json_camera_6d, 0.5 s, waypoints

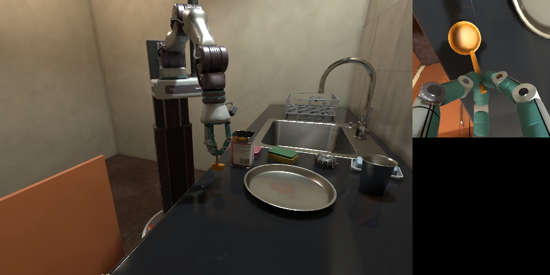R 28 36 535, 7 97 22, 36 18 -92, 2, tips 0 -8 122, 6 4 123, -7 4 122. Camera 328, -3 -95 -32
{"arm": {"position": [0.028, 0.036, 0.535], "rotation": [0.932, -0.139, 0.336, 0.358, 0.184, -0.916], "gripper": 0.002, "thumb": [0.000, -0.008, 0.122], "index": [0.006, 0.004, 0.123], "middle": [-0.007, 0.004, 0.122]}}

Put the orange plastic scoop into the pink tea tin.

{"arm": {"position": [0.080, -0.066, 0.580], "rotation": [0.600, -0.199, 0.775, 0.790, -0.004, -0.613], "gripper": 0.000, "thumb": [0.000, 0.001, 0.118], "index": [-0.008, -0.005, 0.113], "middle": [0.005, -0.003, 0.114]}}
